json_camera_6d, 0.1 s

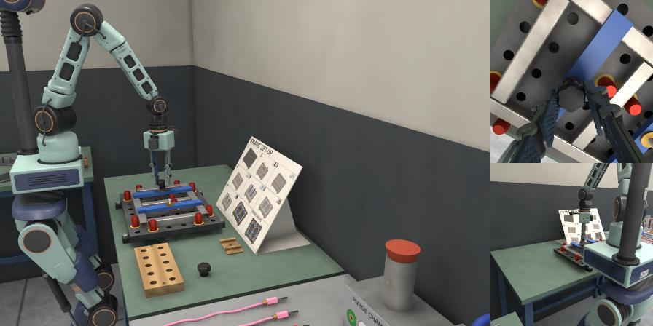R -311 61 1631, 1 96 28, 94 9 -32, 34. Base. Camera 1454, -1 -96 -29
{"arm": {"position": [-0.311, 0.061, 1.631], "rotation": [0.329, -0.270, 0.905, 0.944, 0.087, -0.317], "gripper": 0.034}, "base": [0.000, 0.000, 0.000]}

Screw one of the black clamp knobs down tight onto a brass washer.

{"arm": {"position": [-0.309, 0.063, 1.632], "rotation": [0.749, -0.198, 0.633, 0.663, 0.207, -0.720], "gripper": 0.000}, "base": [0.000, 0.000, 0.000]}
